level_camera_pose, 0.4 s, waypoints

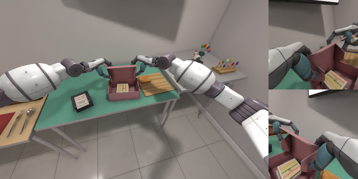R 3 441 631, -52 85 10, -47 -38 79, 44, tips 21 23 153, 30 88 155, 6 85 154. L -180 443 605, 48 85 22, -27 38 -89, 45, tips 21 -24 153, 30 -93 155, 6 -86 154. Base. Head -8 46. Camera 635, 0 72 70, 100 0 0
R501610408448585510453462579044t500500500i500500500m500500500 L455611401548585522473538411045t500500500i500500500m500500500 B500500500 E500500

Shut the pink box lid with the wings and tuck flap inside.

R495613408447583520453452575033t501507499i500494499m500500499 L460613403547582532473548416037t501492499i500505500m500498500
